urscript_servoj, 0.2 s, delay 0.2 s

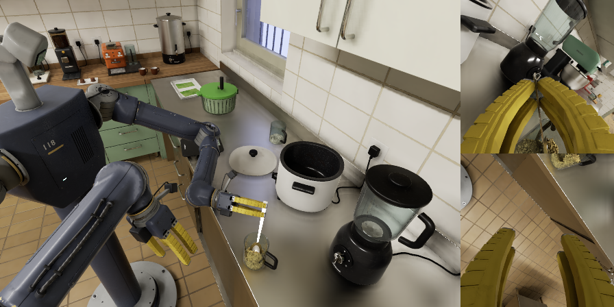R joints 89 43 -75 125 -142 120 139, 538 -179 232, 34 4 -94, 93 -18 33, 63. L joints 61 28 -85 109 0 -93 -17, 721 76 157, 100 -3 0, -2 -71 70, 1. Camera 759 -474 802, -22 76 -61, 96 28 0
servoj([1.5534, 0.7477, -1.3007, 2.1883, -2.4869, 2.0985, 2.4243]) # right
rq_move(109) # right
servoj([1.0575, 0.4878, -1.4896, 1.8985, 0.0062, -1.6286, -0.2928]) # left
rq_move(253) # left

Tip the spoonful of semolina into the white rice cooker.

rq_move(111) # right
servoj([0.9939, 0.5291, -1.4224, 1.9049, -0.0621, -1.5507, -0.1116]) # left
rq_move(254) # left
